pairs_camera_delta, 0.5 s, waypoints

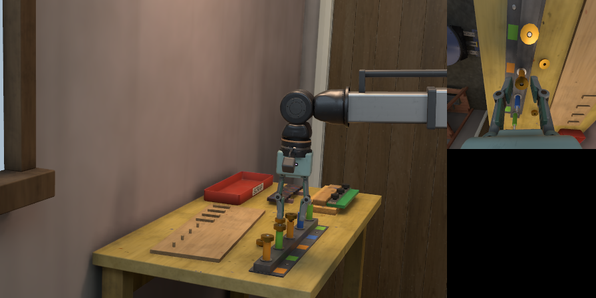R 146 136 1443, -5 98 17, -98 -8 19, 34. Camera 1220, 4 -99 -17

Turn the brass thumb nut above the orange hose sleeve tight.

position x=+0 y=+0 z=+0 rotation rx=+3.3 ry=-73.7 rz=-12.4
